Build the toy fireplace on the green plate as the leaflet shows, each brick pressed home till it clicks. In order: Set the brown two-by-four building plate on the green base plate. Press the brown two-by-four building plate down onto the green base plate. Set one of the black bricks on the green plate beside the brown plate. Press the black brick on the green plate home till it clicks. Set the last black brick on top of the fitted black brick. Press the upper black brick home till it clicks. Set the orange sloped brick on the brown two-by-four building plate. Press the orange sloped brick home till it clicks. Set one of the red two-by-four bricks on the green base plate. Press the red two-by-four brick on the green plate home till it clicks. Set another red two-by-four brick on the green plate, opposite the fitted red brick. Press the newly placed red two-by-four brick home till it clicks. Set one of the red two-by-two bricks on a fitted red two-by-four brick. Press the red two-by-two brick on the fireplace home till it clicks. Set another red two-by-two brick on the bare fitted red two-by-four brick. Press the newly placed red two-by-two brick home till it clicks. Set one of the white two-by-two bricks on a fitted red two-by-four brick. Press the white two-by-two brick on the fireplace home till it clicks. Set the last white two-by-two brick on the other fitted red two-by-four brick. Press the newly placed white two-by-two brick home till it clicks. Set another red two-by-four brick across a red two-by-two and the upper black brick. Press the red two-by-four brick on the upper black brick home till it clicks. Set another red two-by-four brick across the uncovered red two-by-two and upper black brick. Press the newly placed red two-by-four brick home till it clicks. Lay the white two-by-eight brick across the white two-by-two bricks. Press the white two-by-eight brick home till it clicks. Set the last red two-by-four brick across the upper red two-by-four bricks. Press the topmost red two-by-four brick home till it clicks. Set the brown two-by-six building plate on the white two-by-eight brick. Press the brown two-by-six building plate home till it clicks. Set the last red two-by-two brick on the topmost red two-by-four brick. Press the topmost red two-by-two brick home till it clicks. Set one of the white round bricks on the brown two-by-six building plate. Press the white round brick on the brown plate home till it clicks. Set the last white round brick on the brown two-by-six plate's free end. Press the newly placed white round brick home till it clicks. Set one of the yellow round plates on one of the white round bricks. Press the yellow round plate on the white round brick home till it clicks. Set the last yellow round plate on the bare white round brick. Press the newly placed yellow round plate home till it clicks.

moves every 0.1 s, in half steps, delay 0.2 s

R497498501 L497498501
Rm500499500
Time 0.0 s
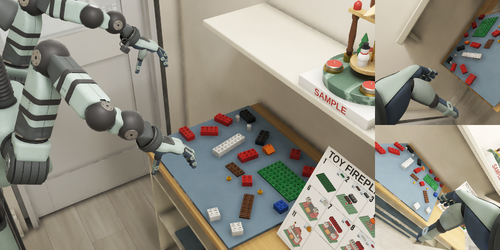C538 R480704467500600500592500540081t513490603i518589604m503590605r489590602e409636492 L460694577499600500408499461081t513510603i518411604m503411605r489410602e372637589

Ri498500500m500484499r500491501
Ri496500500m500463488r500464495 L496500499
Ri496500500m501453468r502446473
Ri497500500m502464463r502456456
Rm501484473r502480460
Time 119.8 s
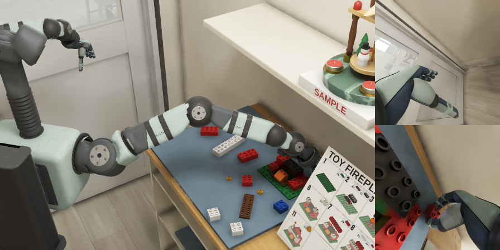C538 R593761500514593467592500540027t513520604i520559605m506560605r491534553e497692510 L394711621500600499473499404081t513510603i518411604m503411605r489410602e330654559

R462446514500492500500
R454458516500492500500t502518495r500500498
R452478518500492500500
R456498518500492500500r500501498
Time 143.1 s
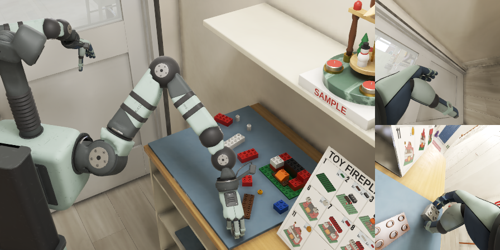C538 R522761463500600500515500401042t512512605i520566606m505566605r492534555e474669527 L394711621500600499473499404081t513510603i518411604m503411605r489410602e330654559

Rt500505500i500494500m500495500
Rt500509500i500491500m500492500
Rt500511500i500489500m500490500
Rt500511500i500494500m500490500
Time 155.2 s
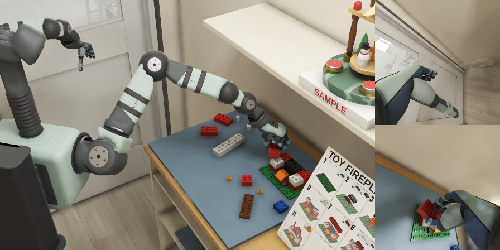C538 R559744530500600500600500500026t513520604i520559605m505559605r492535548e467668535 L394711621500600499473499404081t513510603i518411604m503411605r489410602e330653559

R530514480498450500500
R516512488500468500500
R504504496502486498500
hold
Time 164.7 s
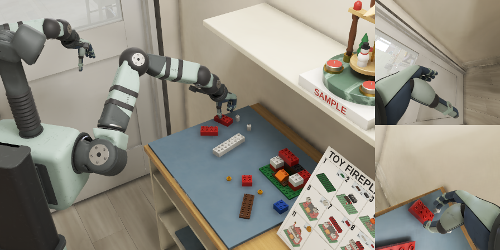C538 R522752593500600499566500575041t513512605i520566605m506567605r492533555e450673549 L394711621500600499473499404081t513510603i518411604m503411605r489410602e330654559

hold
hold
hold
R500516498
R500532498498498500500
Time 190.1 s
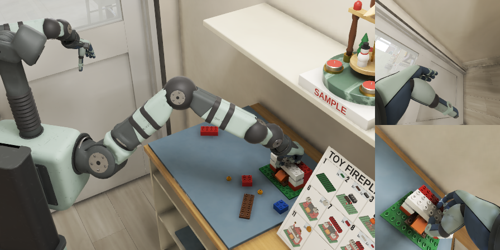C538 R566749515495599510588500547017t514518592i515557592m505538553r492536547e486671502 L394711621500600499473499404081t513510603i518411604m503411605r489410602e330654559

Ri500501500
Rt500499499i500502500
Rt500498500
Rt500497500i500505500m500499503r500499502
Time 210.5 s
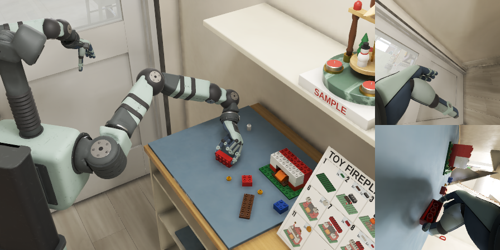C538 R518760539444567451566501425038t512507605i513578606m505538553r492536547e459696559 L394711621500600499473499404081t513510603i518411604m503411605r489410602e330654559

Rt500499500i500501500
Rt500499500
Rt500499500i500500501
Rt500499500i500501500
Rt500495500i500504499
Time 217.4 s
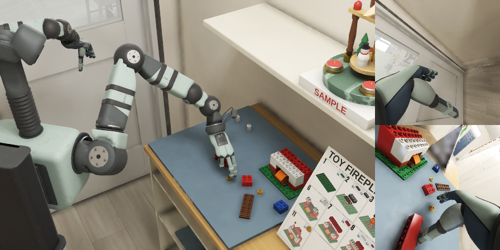C538 R519756524500600501534501406081t511490603i520589604m506590606r492533556e448667545 L394711621500600499473499404081t513510603i518411604m503411605r489410602e330654559

R506496506t503500500
R502490504t504499500
R500480500
R498468498t501500500
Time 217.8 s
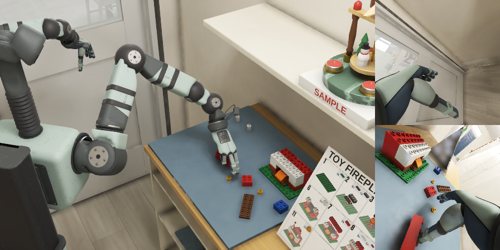C538 R521755526500600501534501406081t511490603i520589604m506590606r492533556e449667545 L394711621500600499473499404081t513510603i518411604m503411605r489410602e330654559

R496466498t499500500
R498476498
Rt499500500
hold
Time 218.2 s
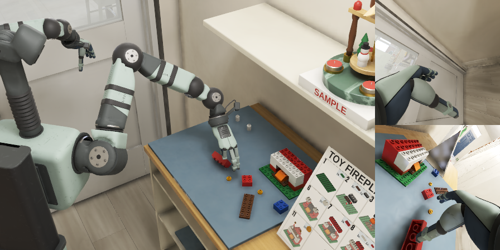C538 R521750526500600501534501406081t514489603i520589604m506590606r492533556e446666544 L394711621500600499473499404081t513510603i518411604m503411605r489410602e330654559

hold
hold
hold
hold
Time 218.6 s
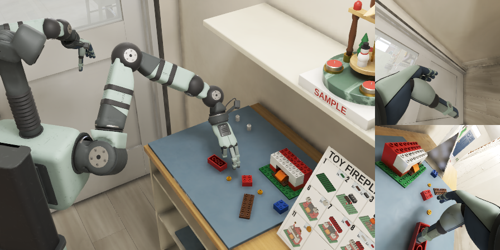C538 R521749526500600501534501406081t513489603i520589604m506590606r492533556e446665544 L394711621500600499473499404081t513510603i518411604m503411605r489410602e330654559

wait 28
Rm500499500
Ri498500500m499484498
Ri495500500m498458485
Ri494500500m499452466
Ri495500500m501466461
hold
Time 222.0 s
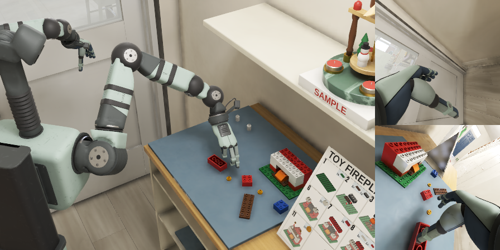C538 R521749526500600501534501406078t513489603i518589604m504571603r492533556e446665544 L394711621500600499473499404081t513510603i518411604m503411605r489410602e330654559

Rm501497488
Rm500499496
Rm500500498
hold
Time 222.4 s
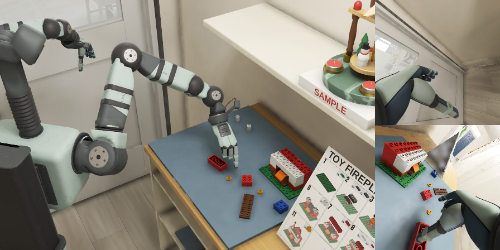C538 R521749526500600501534501406061t513489603i513589604m505537565r492533556e446665544 L394711621500600499473499404081t513510603i518411604m503411605r489410602e330654559

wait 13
R496498502496496508500t500505501i500495501
R492498506492492518500t500508502i500492502
R488500510484486534500t500514503i500487503m500500498r500501498
R486502516476480550500t500502500i500499500m500500499r500501500
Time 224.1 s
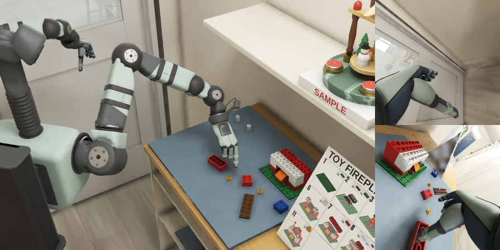C538 R521749527496600499536500407057t513492604i513586605m505537563r492533556e446666544 L394711621500600499473499404081t513510603i518411604m503411605r489410602e330654559

R484504522469474560500m500499500
R482504524465474562500m500500501r500500501
R480504524464474556500
R478502520466476550500
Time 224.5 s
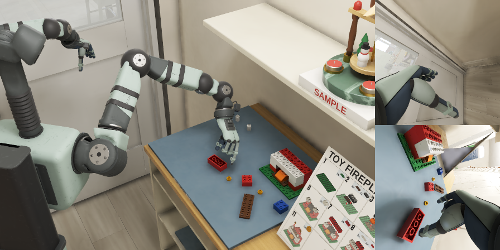C538 R517749530461589476551500414050t513497605i513582605m505536562r492534555e451674550 L394711621500600499473499404081t513510603i518411604m503411605r489410602e330654559

R482502514472484536500
R488502508482490522500
R494504502
R496506500498498502500
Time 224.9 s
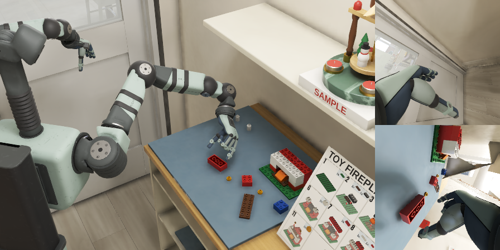C538 R513749533442566453563500422052t513496604i513583605m505537562r492534556e453689558 L394711621500600499473499404081t513510603i518411604m503411605r489410602e330654559

R498506498500500500500
R498506498
hold
hold
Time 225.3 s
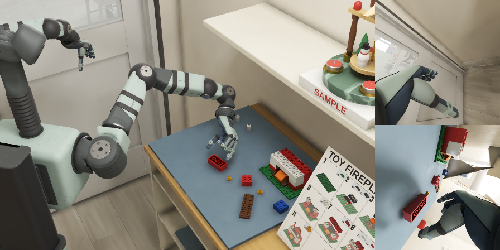C538 R512750534440562449565500424052t513496604i513583605m505537562r492534556e453692560 L394711621500600499473499404081t513510603i518411604m503411605r489410602e330654559

hold
R496502498
R496508500
R498510500
R498512500
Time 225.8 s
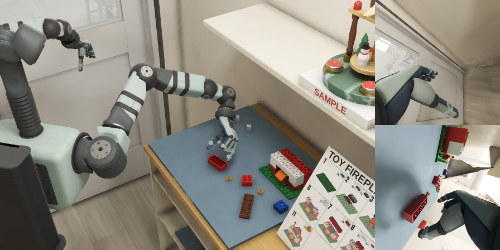C538 R512751534440562449565500424052t513496604i513583605m505537562r492534556e454692559 L394711621500600499473499404081t513510603i518411604m503411605r489410602e330654559

R496522500
R496532498
R498530498
R498522498
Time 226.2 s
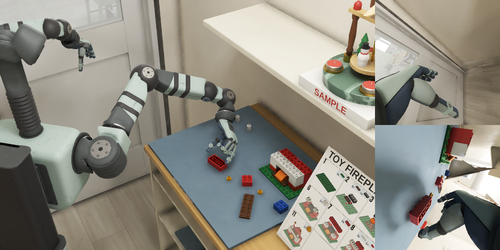C538 R512755534440562449565500424052t513496604i513583605m505537562r492534556e455694560 L394711621500600499473499404081t513510603i518411604m503411605r489410602e330654559

R498512498
R498506498
hold
hold
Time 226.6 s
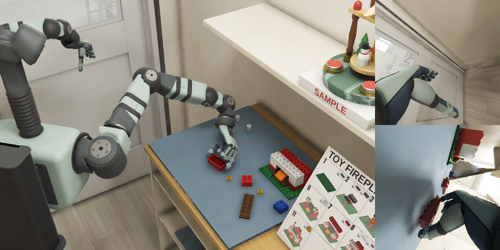C538 R512760534440562449565500424052t513496604i513583605m505537562r492534556e456696560 L394711621500600499473499404081t513510603i518411604m503411605r489410602e330654559

R498498500
hold
Rt500503500i500497500
Rt500507500i500493500
Rt500510500i500490500
Rt500511500i500494500
Rt499502500i499498500
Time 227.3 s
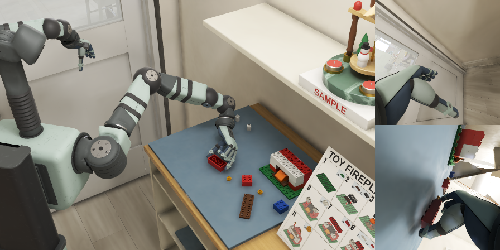C538 R512761534440562449565500424047t513498604i513580605m505537562r492534556e456696560 L394711621500600499473499404081t513510603i518411604m503411605r489410602e330654559

Rt500505501i500493501m500500499
Rt500510500i500486500m500500497r500500497
Rt501516500i501483500
Rm500500497
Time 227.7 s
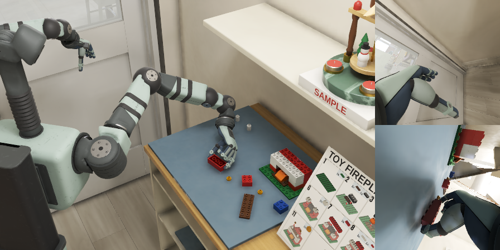C538 R512761534440562449565500424041t513503604i513577605m505537562r492534556e456696560 L394711621500600499473499404081t513510603i518411604m503411605r489410602e330654559

R496492498m500500497r500500498
R496486498t501516499r500500498
R498478498m500500497r500500498
R498472498
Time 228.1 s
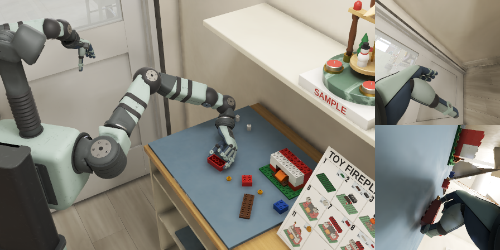C538 R512760534440562449565500424040t513503605i512574605m505537558r492534552e456696560 L394711621500600499473499404081t513510603i518411604m503411605r489410602e330654559

R498470498m500500498r500500498
R498472498m500500498r500500498
R498482498504506496500
R498492498508512490500t500516500m500501498r500501498
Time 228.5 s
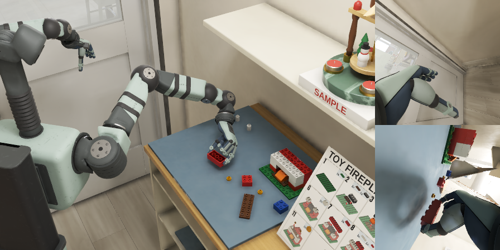C538 R512756534440562449565500424039t513504604i512574605m505537556r492534551e455694560 L394711621500600499473499404081t513510603i518411604m503411605r489410602e330654559

R500496498514522480500
R502494496520534470500
R502494496522540462500
R500494496520542458500r499501499
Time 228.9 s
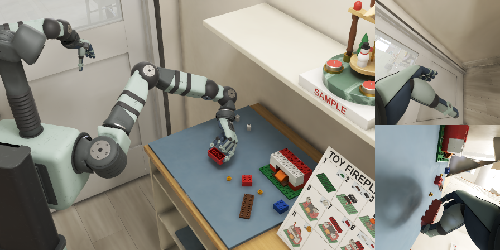C538 R512753534441569459557500418040t513503605i512574605m505538553r492535548e456689557 L394711621500600499473499404081t513510603i518411604m503411605r489410602e330654559

R500494498516544456500
R500494500514544454500
R498496500510544452500e496462468
R496496500506544452500
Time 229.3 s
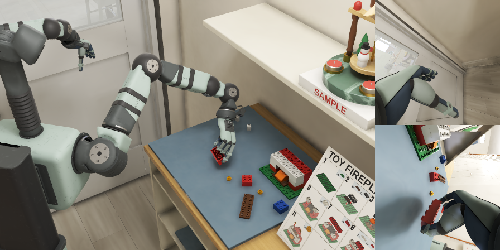C538 R514753535456589487529500404040t513503605i512574605m505538553r491536547e459677548 L394711621500600499473499404081t513510603i518411604m503411605r489410602e330654559

R496496502502544452500
R498498502498544454500
R498500504494544454500
R498498506490544454500
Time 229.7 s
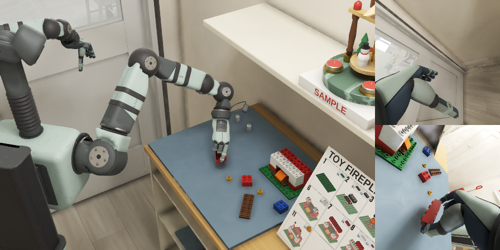C538 R514753536484599500499500400040t513503605i512574605m505538553r491536547e458669541 L394711621500600499473499404081t513510603i518411604m503411605r489410602e330654559

R498498506486544454500
R498500508482544456500
R500500510478544458500
R500500508476542460500
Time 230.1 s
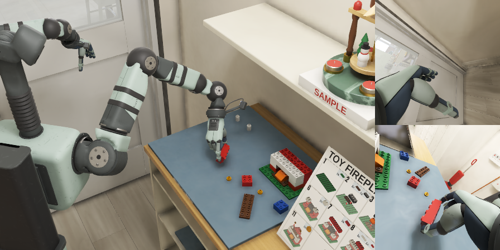C538 R516753537521597491462500408040t513503605i512574605m505538553r491536547e457669542 L394711621500600499473499404081t513510603i518411604m503411605r489410602e330654559

R500502508474540464500
R500502508474536470500
R500502506480526478500
R500500504488516488500
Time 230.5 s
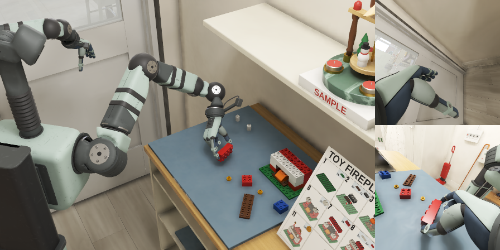C538 R517753538540586468437500422040t513503605i512574605m505538553r491536547e456681552 L394711621500600499473499404081t513510603i518411604m503411605r489410602e330654559

R498498500496508494500
R498500496
R498502496500500500500
R498504498
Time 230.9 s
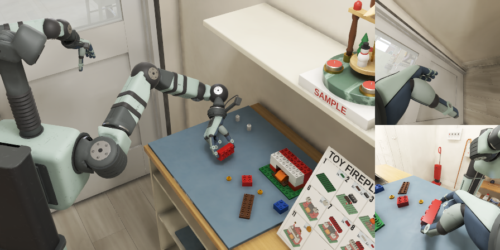C538 R517753539543575449424500435040t513503605i512574605m505538553r491536547e456690558 L394711621500600499473499404081t513510603i518411604m503411605r489410602e330654559

R498514500
R498526498
R498526498
R498518498
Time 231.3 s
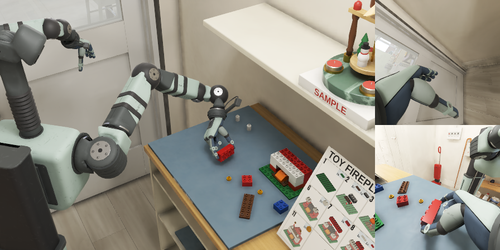C538 R517755539543575449424500436040t513503605i512574605m505538553r491536547e457691558 L394711621500600499473499404081t513510603i518411604m503411605r489410602e330654559

R496510498
R496506498
hold
R498500498
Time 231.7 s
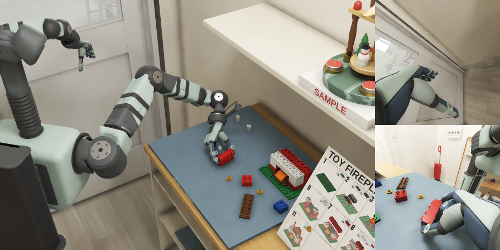C538 R517760539543575449424500436040t513503605i512574605m505538553r491536547e459693558 L394711621500600499473499404081t513510603i518411604m503411605r489410602e330654559

hold
hold
Rt500512500i501489500
Rt500504500i500496500
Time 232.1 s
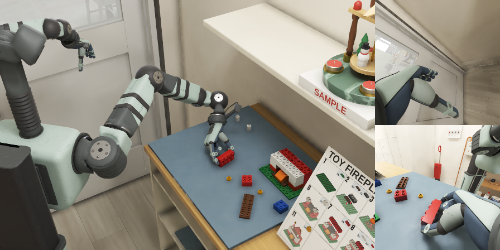C538 R517760539543575449424500436040t513504605i513574605m505538553r491536547e459693558 L394711621500600499473499404081t513510603i518411604m503411605r489410602e330654559

Rt500499500i500501500
hold
Rt500499500i500501500
Rt500499500
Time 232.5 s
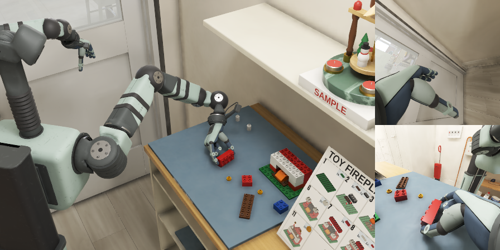C538 R517760539543575449424500436042t512502605i513575605m505538553r491536547e459693558 L394711621500600499473499404081t513510603i518411604m503411605r489410602e330654559

Rt500497500i500503500
Rt500494500i500507500m500499503r500499502
Rt500494500i500508500m500500505r500499504
Rm500500505r500500505
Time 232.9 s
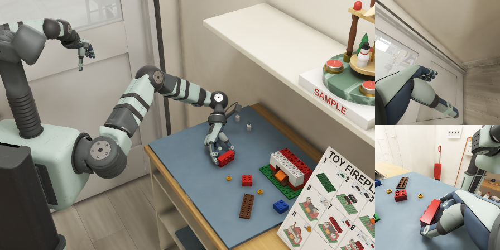C538 R517760539543575449424500435046t512500605i513578605m505538553r491536547e459693558 L394711621500600499473499404081t513510603i518411604m503411605r489410602e330654559

Rt500498500m500500505r500499505
Rm500499504r501499504
R498496498m500499503r501499503
R498490498m500500502r500499502
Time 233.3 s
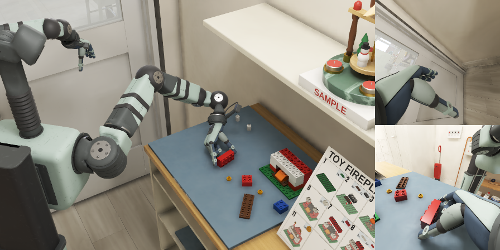C538 R517760539543575449424500435055t512494604i512585605m505537559r491535552e459693558 L394711621500600499473499404081t513510603i518411604m503411605r489410602e330654559

R498480498
R496470498m500500501
R496466498
R498474498508500506500
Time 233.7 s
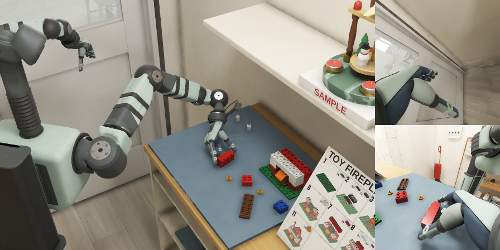C538 R518758539543575449424500435055t512494604i512585605m505537562r491534555e458692558 L394711621500600499473499404081t513510603i518411604m503411605r489410602e330654559

R500486496518500516500
R502490492534500530500
R504488490546500540500
R504486490554500546500
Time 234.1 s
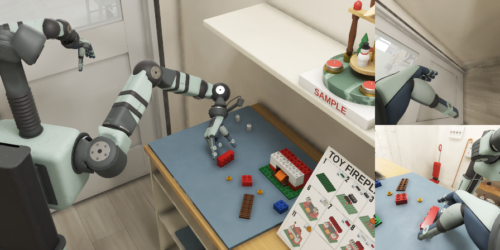C538 R517753539539580454424500435054t512494604i512585605m505537562r491534555e458687555 L394711621500600499473499404081t513510603i518411604m503411605r489410602e330654559

R502488490552502546500
R502492492540502534500
R500496496524500520500
R498496500510500510500
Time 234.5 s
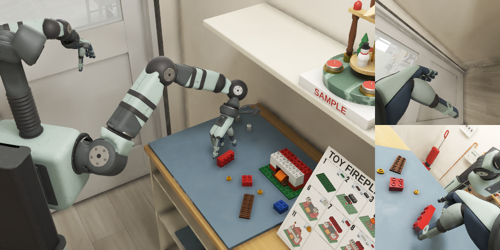C538 R518751538506600493424500436054t512494604i512585605m505537562r491534555e471675538 L394711621500600499473499404081t513510603i518411604m503411605r489410602e330654559

hold
hold
hold
hold
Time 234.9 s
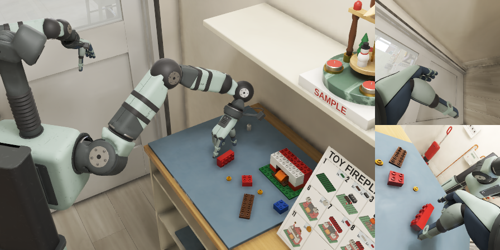C538 R518751539500600500424500436054t512494604i512585605m505537562r491534555e475674533 L394711621500600499473499404081t513510603i518411604m503411605r489410602e330654559

Rt500499500i501500500m500500503
Rt500498500i503502500m499503519
Rt500497499i506504499m499521536
Rt500497499i506505499m500541537
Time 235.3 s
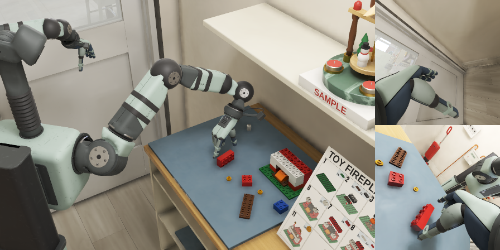C538 R518751538500600500424500436054t512493604i513584605m505536564r491534555e475674533 L394711621500600499473499404081t513510603i518411604m503411605r489410602e330654559

Ri503503499m501549523
Ri502501500m501532507
Rm501518501
Rm500507500
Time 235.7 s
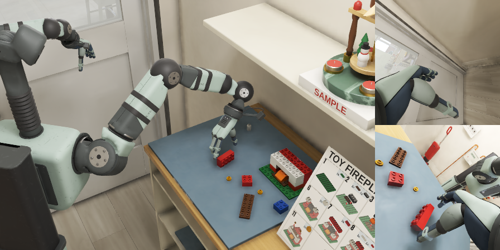C538 R518751538500600500424500436077t512491604i519589604m505572605r491534555e475674533 L394711621500600499473499404081t513510603i518411604m503411605r489410602e330654559

hold
hold
R496494498
R496490498
R498488498
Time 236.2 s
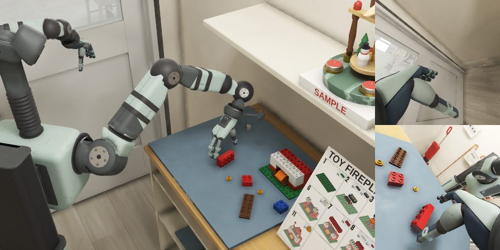C538 R518751538500600500424500436081t512490603i520589604m505590606r491534555e475674533 L394711621500600499473499404081t513510603i518411604m503411605r489410602e330654559

R498490496502498500500
R496492486502490500500
R494496470500480500500
R492496446500468500500
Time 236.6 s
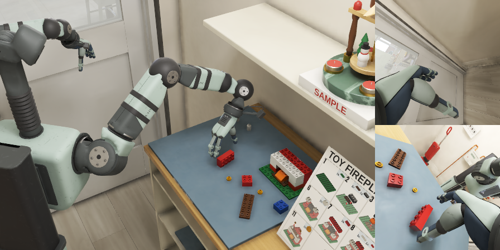C538 R518749538500600500424500435081t512490603i520589604m505590606r491534555e474673533 L394711621500600499473499404081t513510603i518411604m503411605r489410602e330654559

R491496430500458500500
R491496440500462500500
R494498460500474500500
R496498480500486500500
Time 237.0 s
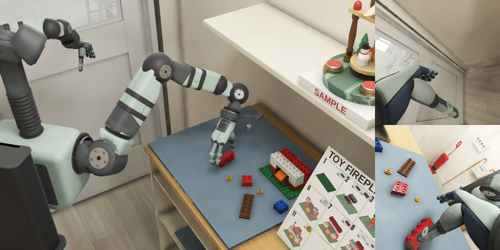C538 R517749530500600501437501422081t512490603i520589604m505590606r491534555e468668532 L394711621500600499473499404081t513510603i518411604m503411605r489410602e330654559

hold
R498498498
hold
R496500498
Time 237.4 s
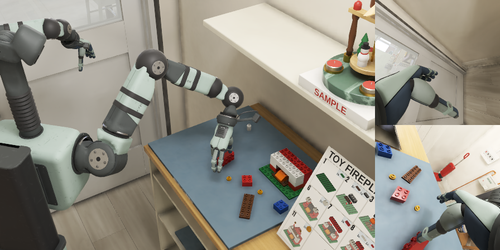C538 R516749523500600501452501412081t512490603i520589604m505590606r491534555e465665531 L394711621500600499473499404081t513510603i518411604m503411605r489410602e330654559

R498508498
R498518498
R500526498
R498528498
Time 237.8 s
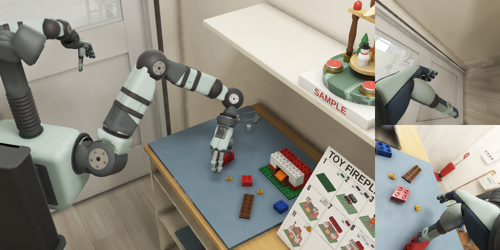C538 R516750523500600501451501413081t512490603i520589604m505590606r491534555e466665531 L394711621500600499473499404081t513510603i518411604m503411605r489410602e330654559

R498520498
R496510500
R492504504
R486500510
